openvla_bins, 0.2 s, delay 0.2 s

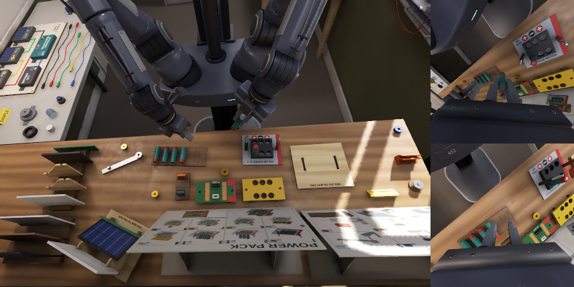R -100 -26 828, 38 44 82, 78 33 -53, 25. L 78 -74 746, -32 45 83, 71 69 -10, 17. Base. Camera 1659, -11 -49 -87

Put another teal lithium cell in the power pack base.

120 134 135 120 99 109 57 147 138 126 121 178 163 0 128 128 128
